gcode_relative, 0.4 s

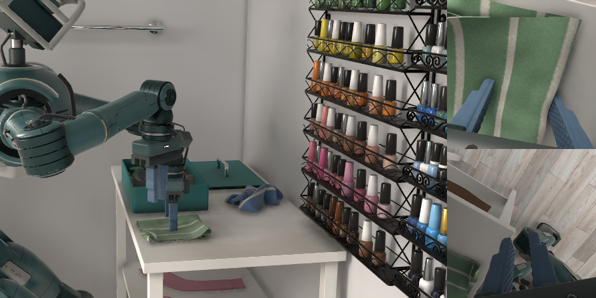R 318 -340 872, 0 0 -100, -71 -71 0, 18. L 395 -39 714, 0 -3 -100, 1 100 -3, 60. Base. Camera 128 -1768 1273, 22 95 -20, 98 -22 2

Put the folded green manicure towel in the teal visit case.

T2 G91 G1 X-0.4 Y-13.0 Z-0.5 A-0.1 B0.1 C-0.1 S39.7
